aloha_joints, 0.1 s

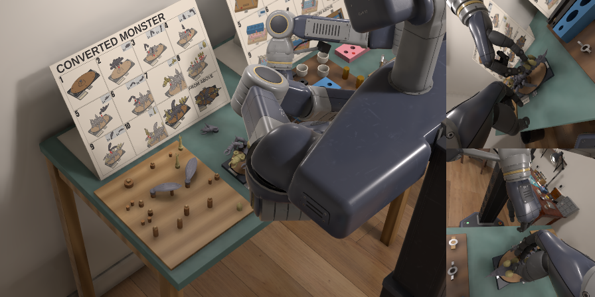R joints 41 65 -88 72 101 -93 -104, 429 -163 92, 0 1 -100, -71 71 0, 13, tips 16 32 125, 24 61 125, 6 60 125, -10 40 66, -22 39 60. L joints -40 76 -111 64 63 -107 119, 320 -118 71, -5 40 -92, -95 -29 -8, 14, tips 15 -27 125, 15 -67 126, 7 -44 74, -10 -40 66, -21 -39 60. Torso joints 649. Base. Camera -402 787 1345, 50 -46 -73, -66 -75 1
[-0.699, 1.323, -1.933, 1.117, 1.102, -1.865, 2.079, 0.14, 0.015, -0.027, 0.125, 0.015, -0.067, 0.126, 0.007, -0.044, 0.074, -0.010, -0.040, 0.066, -0.021, -0.039, 0.060, 0.721, 1.132, -1.532, 1.259, 1.766, -1.628, -1.823, 0.14, 0.016, 0.032, 0.125, 0.024, 0.061, 0.125, 0.006, 0.060, 0.125, -0.010, 0.040, 0.066, -0.022, 0.039, 0.060, 0.649, 0.000, 0.000, 0.000]

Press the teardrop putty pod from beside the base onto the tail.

[-0.700, 1.322, -1.933, 1.117, 1.102, -1.865, 2.078, 0.14, 0.015, -0.027, 0.125, 0.015, -0.067, 0.126, 0.007, -0.044, 0.074, -0.010, -0.040, 0.066, -0.022, -0.039, 0.059, 0.719, 1.123, -1.535, 1.250, 1.758, -1.622, -1.832, 0.14, 0.016, 0.032, 0.124, 0.024, 0.061, 0.126, 0.006, 0.060, 0.125, -0.010, 0.041, 0.066, -0.022, 0.039, 0.060, 0.649, 0.000, 0.000, 0.000]
